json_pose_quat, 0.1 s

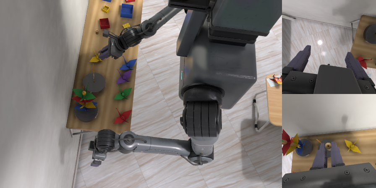R 399 -214 1056, 63 6 -77, 8 -100 -1, 15. L 364 250 1029, 21 0 -98, 0 -100 0, 94. Base. Camera 284 612 2484, -5 -41 -91, -99 -8 10
{"right": {"position": [0.399, -0.214, 1.056], "rotation": [0.016, -0.941, -0.037, -0.336], "gripper": 0.015}, "left": {"position": [0.364, 0.250, 1.029], "rotation": [0.001, 0.995, 0.000, 0.103], "gripper": 0.094}, "base": [0.000, 0.000, 0.000]}

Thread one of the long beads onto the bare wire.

{"right": {"position": [0.401, -0.181, 1.063], "rotation": [0.017, -0.939, -0.042, -0.340], "gripper": 0.011}}
